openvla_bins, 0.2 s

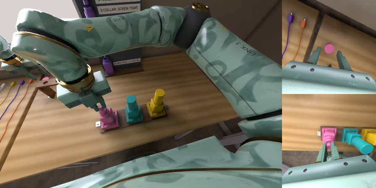R -143 42 325, 0 57 82, 88 -40 28, 14. L -557 -99 523, -8 41 91, 91 -33 23, 53. Base. Camera 444, 0 -57 -82

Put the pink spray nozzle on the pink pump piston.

127 126 126 128 127 128 78 128 132 138 128 128 128 122 128 128 128
